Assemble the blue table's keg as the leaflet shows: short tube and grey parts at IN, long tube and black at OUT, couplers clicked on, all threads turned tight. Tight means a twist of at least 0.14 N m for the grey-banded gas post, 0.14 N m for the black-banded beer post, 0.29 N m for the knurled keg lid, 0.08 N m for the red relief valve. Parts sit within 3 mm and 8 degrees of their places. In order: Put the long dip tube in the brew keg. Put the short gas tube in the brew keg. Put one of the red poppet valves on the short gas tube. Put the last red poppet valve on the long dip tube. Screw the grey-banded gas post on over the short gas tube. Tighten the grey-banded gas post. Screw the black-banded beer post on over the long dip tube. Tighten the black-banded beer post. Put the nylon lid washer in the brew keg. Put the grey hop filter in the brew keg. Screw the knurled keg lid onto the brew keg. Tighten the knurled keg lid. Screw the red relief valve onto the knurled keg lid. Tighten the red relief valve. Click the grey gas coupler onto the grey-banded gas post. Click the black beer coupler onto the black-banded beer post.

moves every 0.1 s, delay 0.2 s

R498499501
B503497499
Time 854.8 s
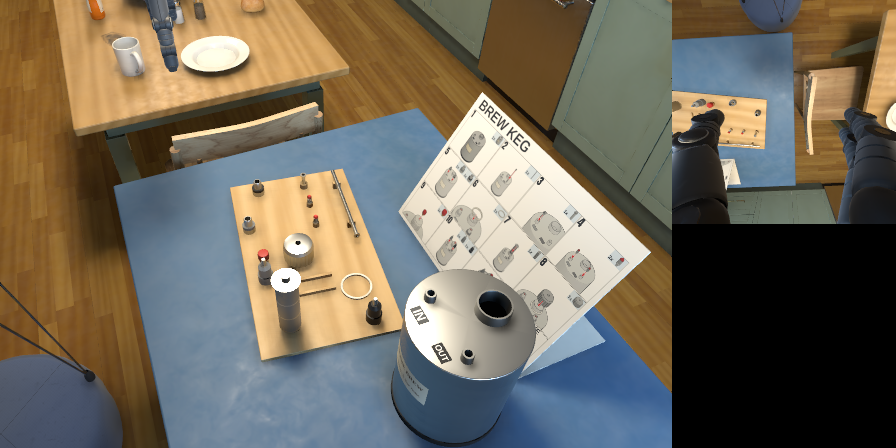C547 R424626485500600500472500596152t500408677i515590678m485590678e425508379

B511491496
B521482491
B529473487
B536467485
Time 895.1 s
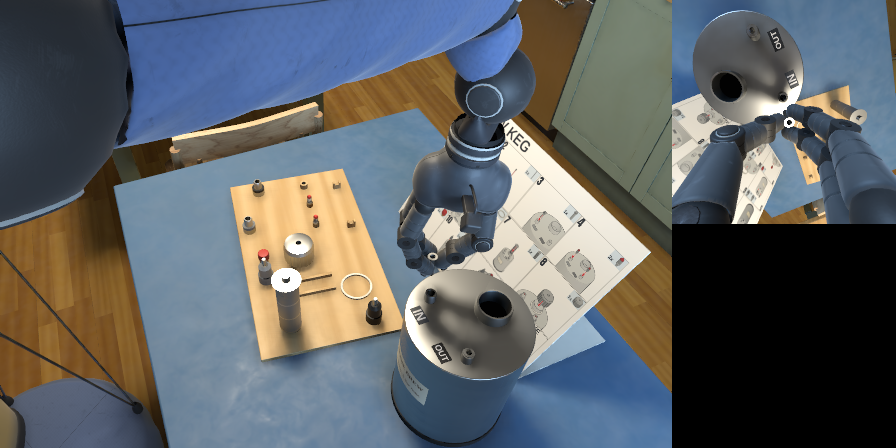C547 R536642366492600499401493511000t500491677i515512678m485507677e465526294

R500501497
R500502497500500501500
R499502497
R499502498
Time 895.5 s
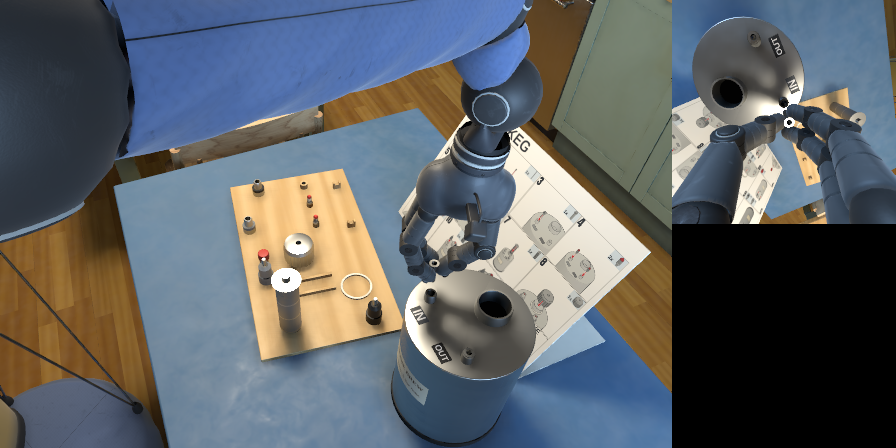C547 R536643364491600499401491511000t500491677i515512678m485507677e465526293

R498502498e502502503
R498503499
R499503499
R499503500
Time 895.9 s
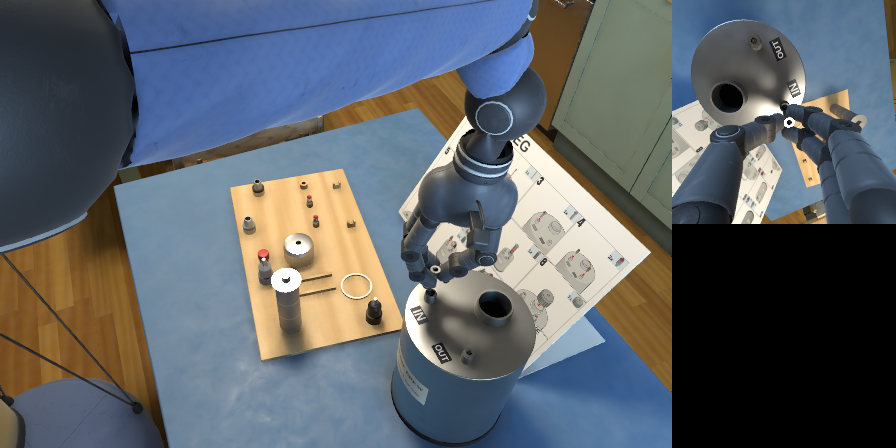C547 R537645363490599499401490511000t500491677i515512678m485507677e465527293

R499502500
R498501501
R498500501
R498500501
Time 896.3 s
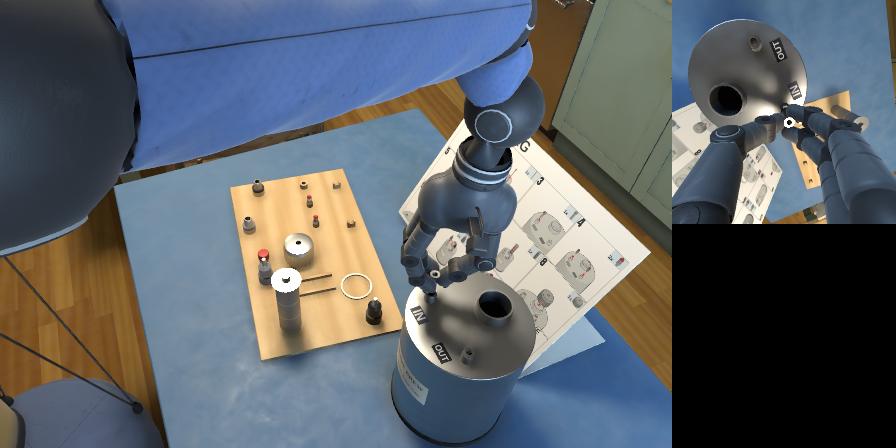C547 R537647362490599499401490511000t500491677i515512678m485507677e465528293

R499501501
R499501501
R499501501
R498502501
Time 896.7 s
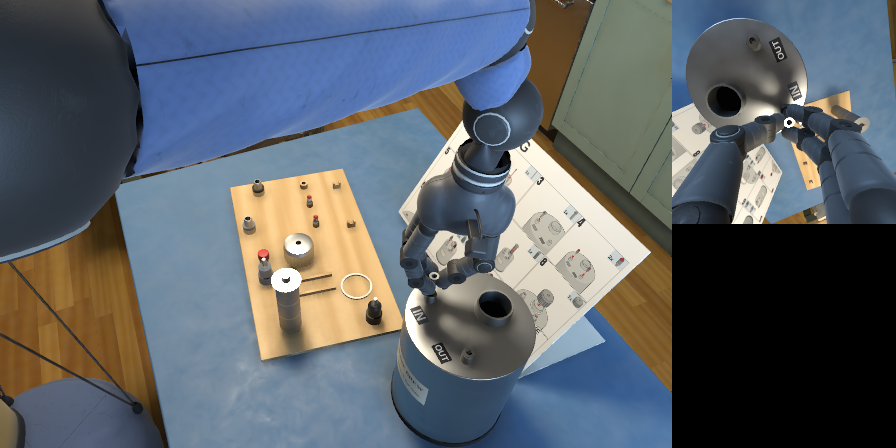C547 R537647363490599499401490511000t500491677i515512678m485507677e466528293

R498503501
R499503501
R499503501
R499502501
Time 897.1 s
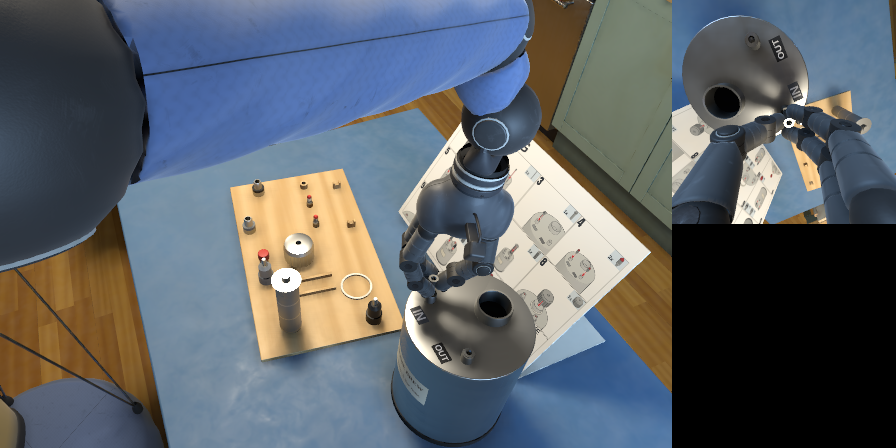C547 R536649363490599499401490511000t500491677i515512678m485507677e466529293

R498501501
R498498501
hold
hold
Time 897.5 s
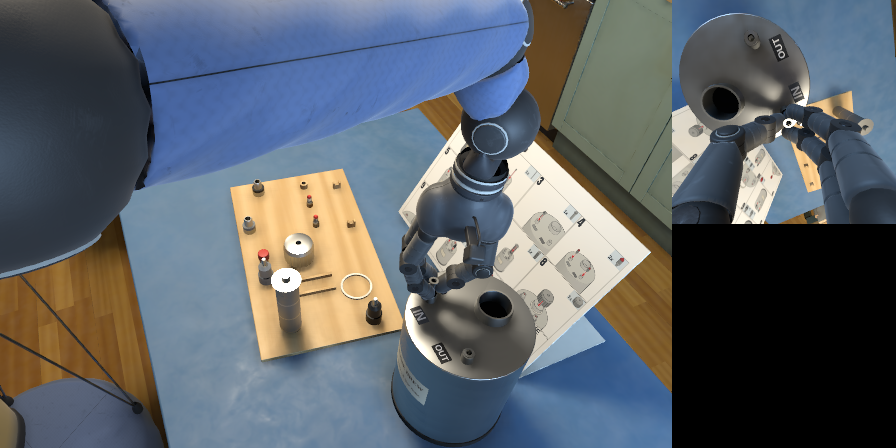C547 R536650363490599499401490511000t500491677i515511678m485507677e466530293

hold
hold
hold
Rt500502499i500498499
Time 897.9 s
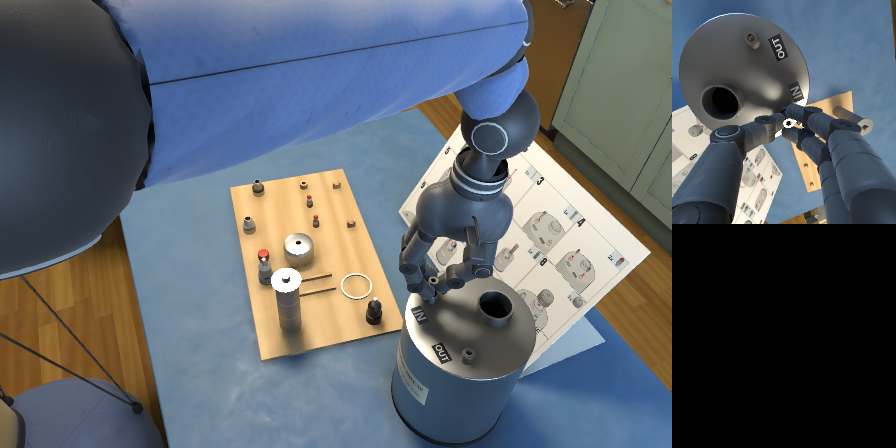C547 R536650363490599499401490511000t500491677i515512678m485507677e466530293

Rt500501500i500499500
Rt500499500i500501500m500502500
Rt500497500i500503500m500503500
Rt500496500i500504500m500505500
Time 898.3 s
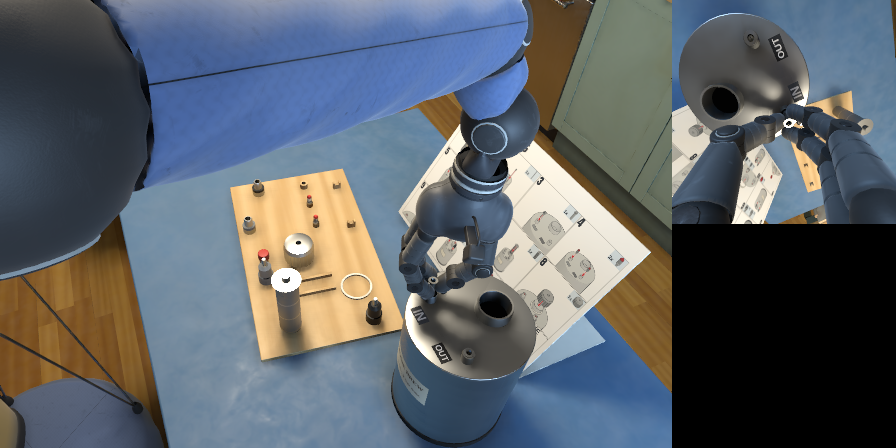C547 R536650363490599499401490511000t500491677i515512678m485507677e466530293

R499499501t500491500i500508500m500508501
Rt500489500i500509500m500510501
Ri500505500
Ri500501500m500505500
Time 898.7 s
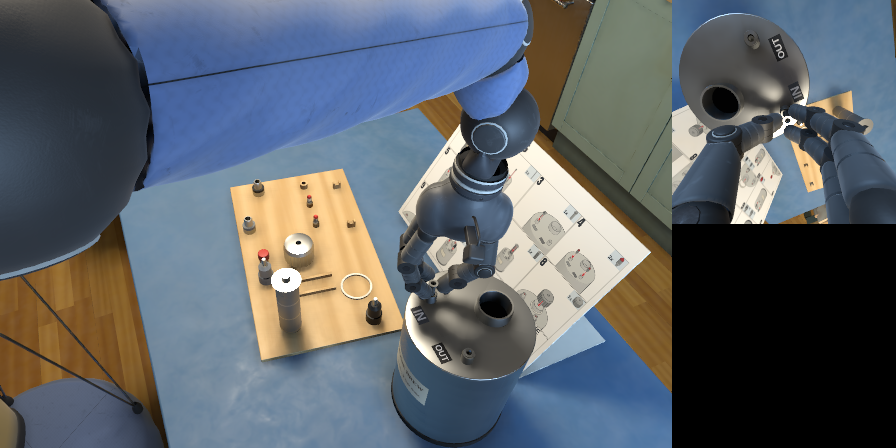C547 R537650363490599499401490511005t500486677i515516678m485512677e466530293

Rt500499500
R498494501
R498486502m500501500
R495481507
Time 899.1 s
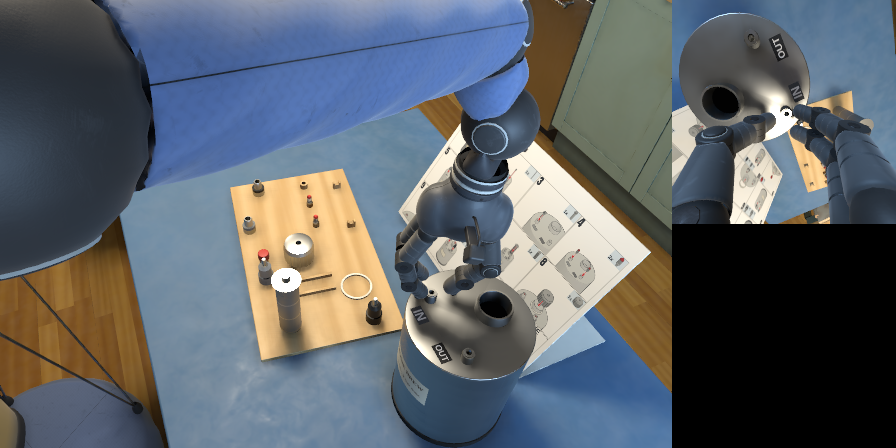C547 R537650363490599499401490511020t500478677i515521678m485520678e466529293

R490482517
R484488529
R479496540500500499500
R476504547500501499500e506503522
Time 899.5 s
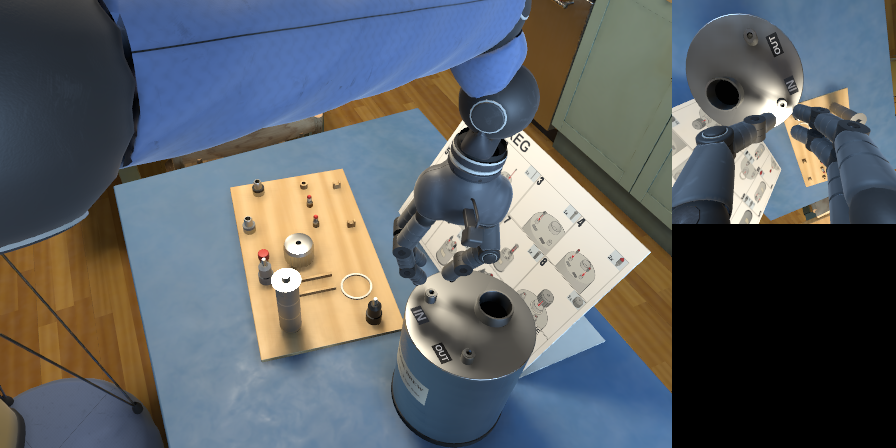C547 R534643367490600499401490511020t500478677i515520678m485520678e465526295

R476509548500501499500
R475512548500501499500
R475515547
R476516547501501499500
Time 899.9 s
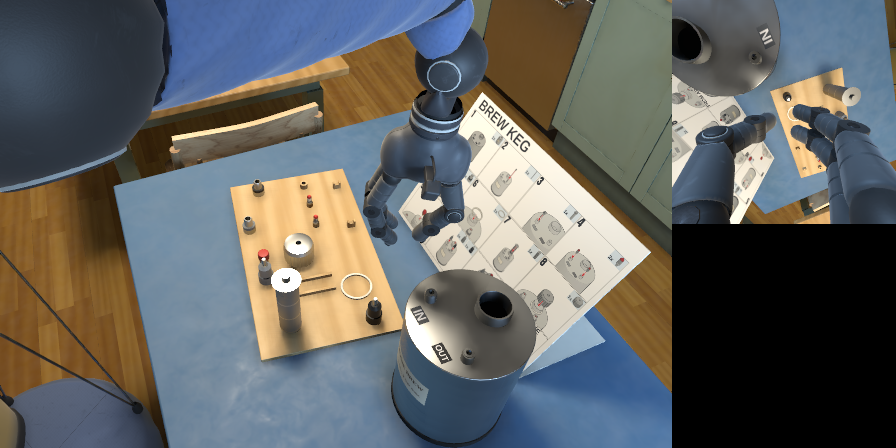C547 R526645384492600499401492512020t500478677i515520678m485520678e467527302

R476518546501501498500e508514528
R476519545500501498500e507513530
R476520546500501499500e507516532
R477520546501501499500e507518533
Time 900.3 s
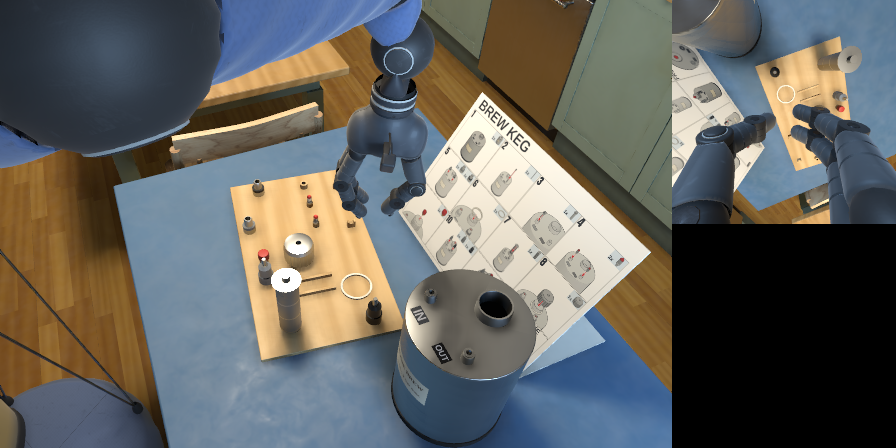C547 R516653404493600499401494513020t500478677i515520678m485520678e471531314

R477522544501501498500e506519533
R477523543501501498500e505520534
R477524544501501498500e504521536
R477526544
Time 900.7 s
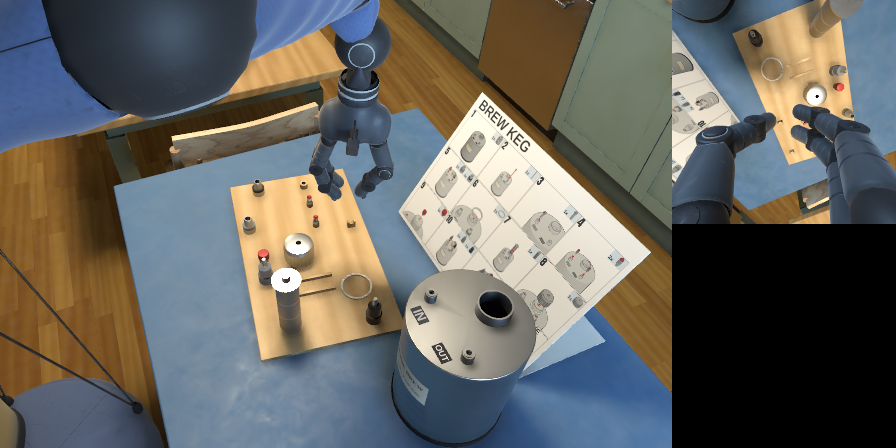C547 R505664426496600499401496515020t500478677i515520678m485520678e474539332

R478527542500501499500
R479530540500502498500
R480532539
R481532535501501498500e498525534
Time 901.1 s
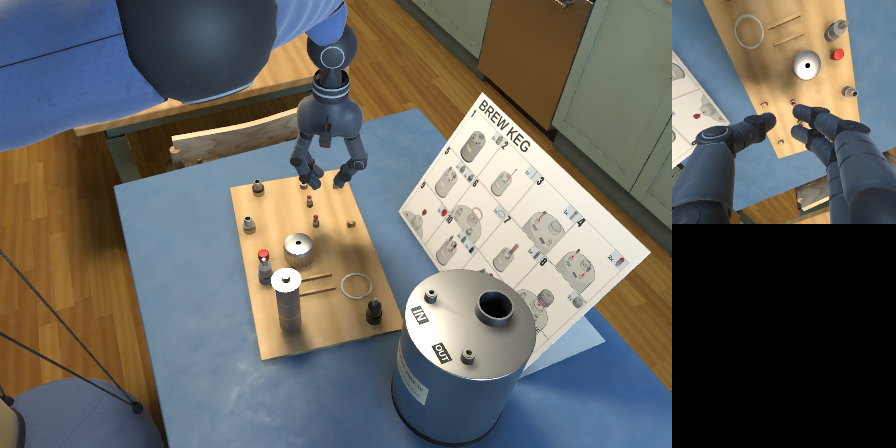C547 R497674442497600500401497516020t500478677i515520678m485520678e474546345

R484531528
R489526519
R494519509500501499500
R498510504
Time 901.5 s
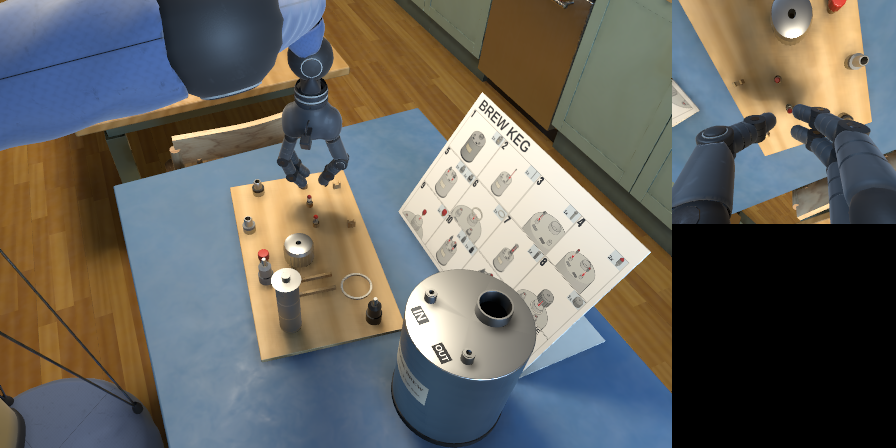C547 R489690458499600500402499518020t500478677i515520678m485520678e473559361

hold
hold
R499499500
hold
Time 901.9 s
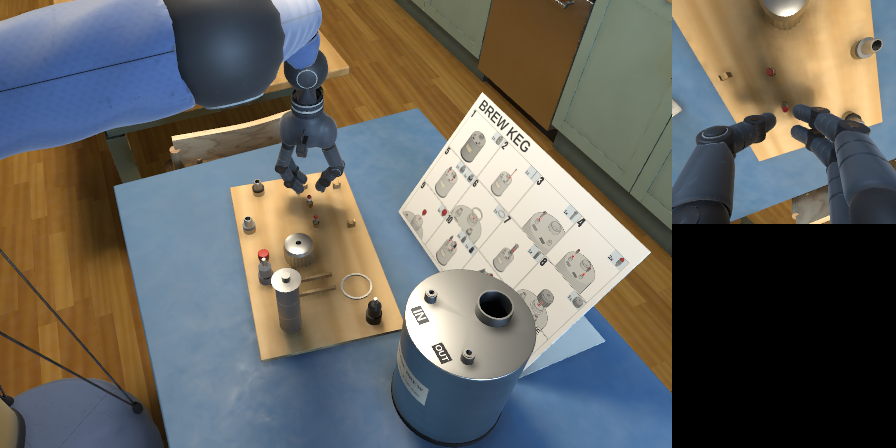C547 R489694460500600500402500519020t500478677i515520678m485520678e473561362

hold
hold
R498498501
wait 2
R499499500
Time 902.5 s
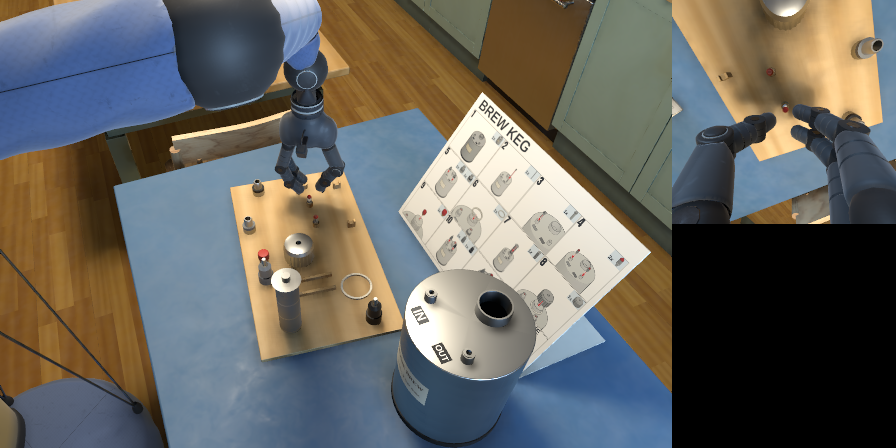C547 R489694460500600500402500519020t500478677i515520678m485520678e473561362

hold
hold
hold
R498505501
R497511502
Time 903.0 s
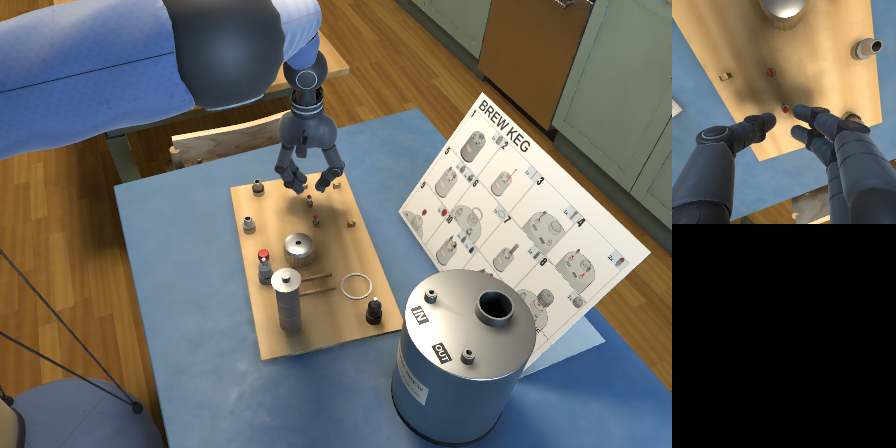C547 R489694459500600500402500519020t500478677i515520678m485520678e473561362

R498515502
R499515501
R499512500
R499507500
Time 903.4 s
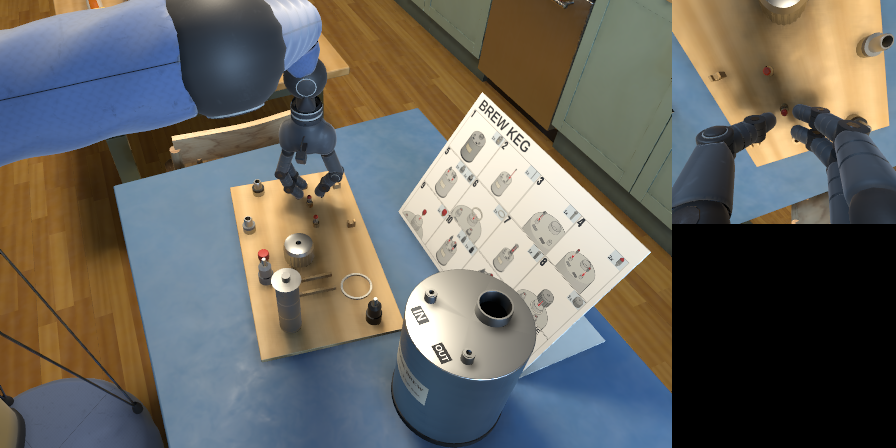C547 R488699460500600500402500519020t500478677i515520678m485520678e473564363

R499503500
hold
hold
hold
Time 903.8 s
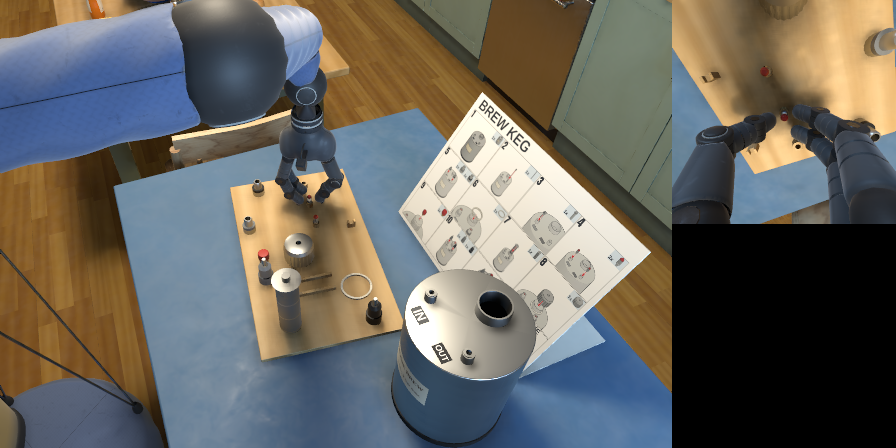C547 R488702460500600500402500519020t500478677i515520678m485520678e473567364

hold
hold
R499499500
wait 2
R499499501
hold
Rt500505500i500495500m500496500
Rt500506500
Ri500495500m500495500
Rt500506500i500494500m500495500
Rt500506500i500495500m500495500
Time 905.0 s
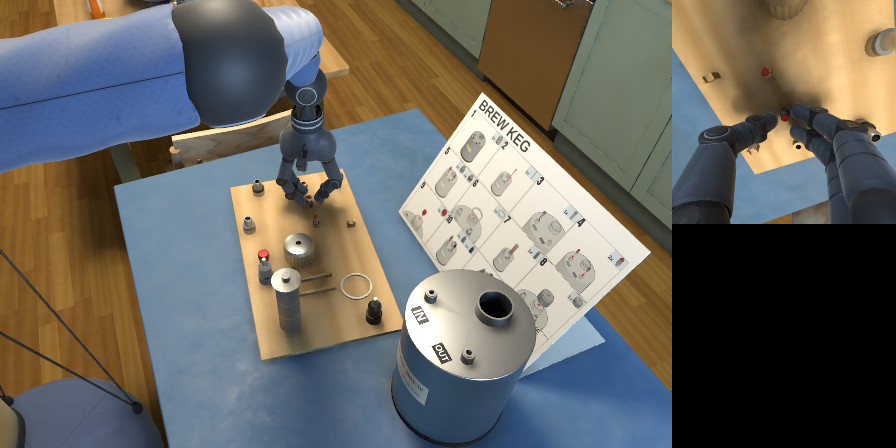C547 R489703460500600500402500519012t500483677i515517678m485517678e474567363

Ri500494500m500495500
Rt500501500i500499500m500495500
Rm500495500
Rm500495500
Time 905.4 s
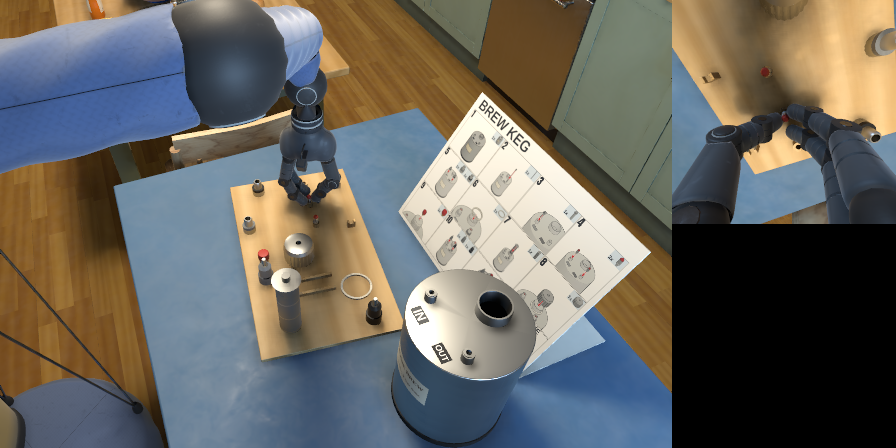C547 R489703460500600500402500519002t500487677i515513679m485512678e474567363

Rt500505498i500495498m500499499
hold
hold
R499491500
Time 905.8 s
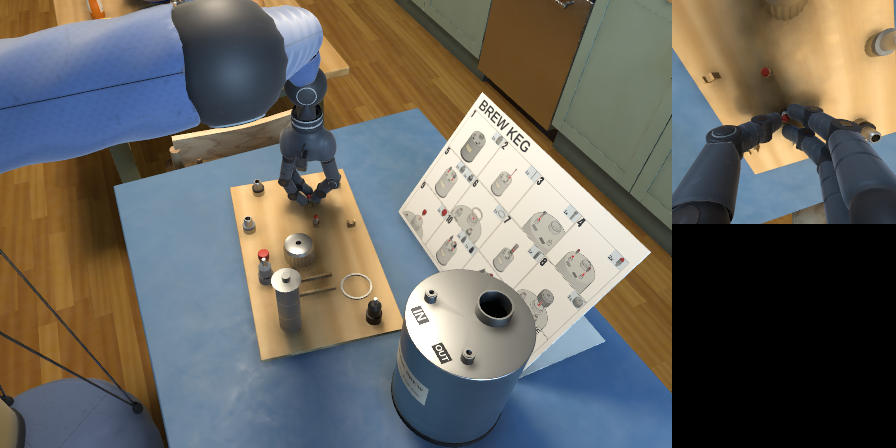C547 R489703460500600500402500519001t500487677i515513679m485508678e474567363

R499482499e500490497
R502472495e500481493
R505465490e501478486
R510461480500501501500e502476477
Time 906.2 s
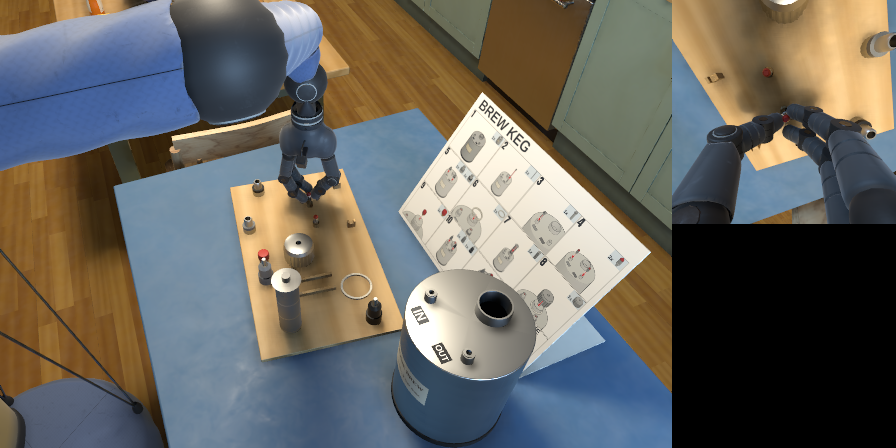C547 R489698459500600500402500519000t500489677i515513679m485509677e474562361

R515459471
R518461465500502501500
R519463462499502501500
R520466461499502501500
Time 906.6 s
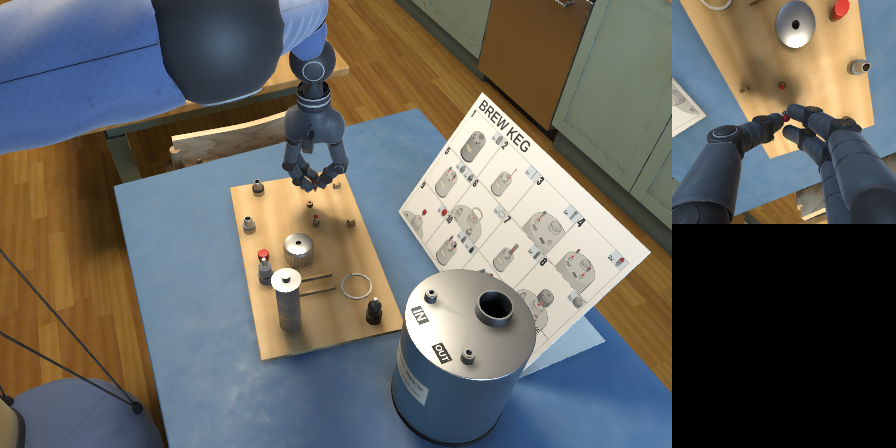C547 R493684451500600500402500520000t500489677i515513679m485509677e474553352

R519468461499502501500e499481467
R520469460499502501500e497479467
R521469460499502501500
R521471459499503501500
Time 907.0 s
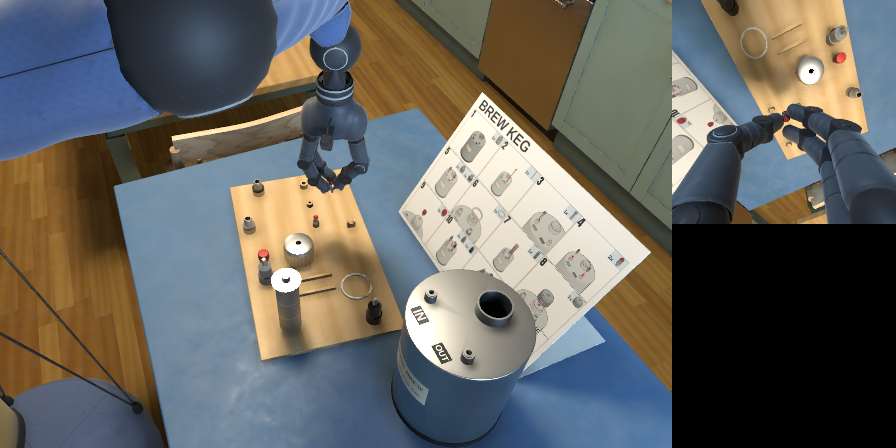C547 R502669434499600500403499523000t500489677i515513679m485509677e474543336

R522472458
R522473457500502501500
R522473457500502502500e494487472
R522475457499502501500e493486475
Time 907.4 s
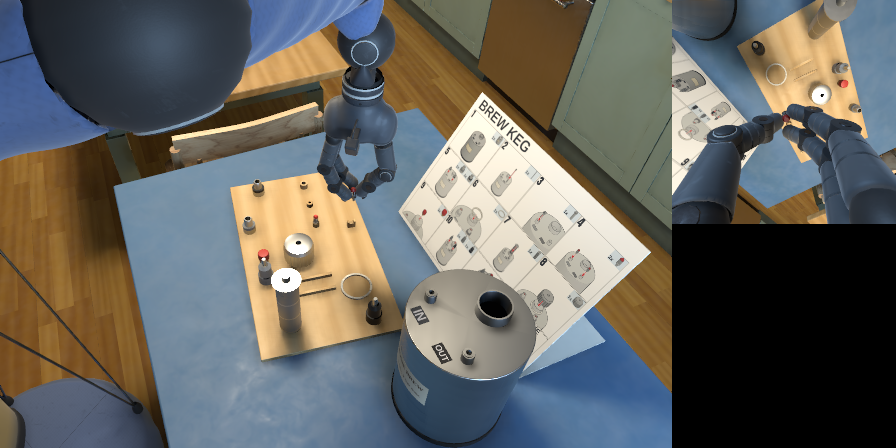C547 R512657416498600500403498526000t500489677i515513679m485509677e472535320

R522475457499502501500e493488477
R522478456499502501500e494493477
R523479456499502501500e494494479
R523483454499503501500e494494480
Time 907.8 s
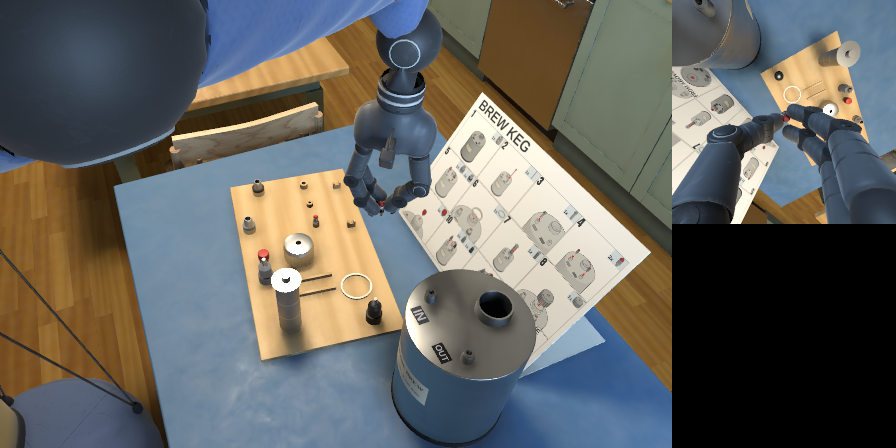C547 R523645394495600500404495529000t500489677i515513679m485509677e468528304

R523486455
R520494461499502500500
R516503469
R509508481499501500500
